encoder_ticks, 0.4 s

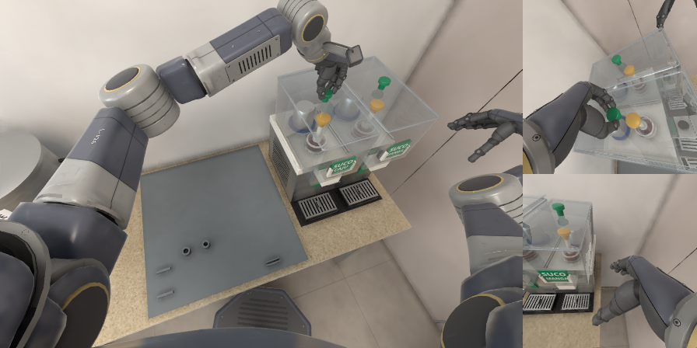R joints 38 68 33 37 16 -100 -43, 562 -497 355, -4 50 -87, 100 8 0, 96, tips 15 -12 123, 21 106 124, 4 106 125, -13 107 122, -28 104 102. L joints 0 87 -72 57 69 -64 14, 618 -116 443, 4 -4 -100, -74 67 -5, 22, tips 16 -27 124, 24 -65 125, 6 -64 125, -10 -43 56, -22 -42 50. Torso joints 759. Base. Head 6 57. Camera 106 5 821, 54 5 -84, 10 -100 0
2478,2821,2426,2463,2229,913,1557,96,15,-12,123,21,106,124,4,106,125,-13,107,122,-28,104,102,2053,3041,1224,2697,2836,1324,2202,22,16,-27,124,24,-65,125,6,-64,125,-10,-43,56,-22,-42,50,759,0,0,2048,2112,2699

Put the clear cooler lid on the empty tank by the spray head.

2478,2821,2426,2464,2230,913,1557,96,15,-12,123,21,106,124,4,106,125,-13,107,122,-28,104,102,2029,3046,1222,2656,2845,1308,2184,8,17,-53,115,22,-51,121,5,-52,119,-10,-42,56,-21,-41,51,760,0,0,2048,2113,2699
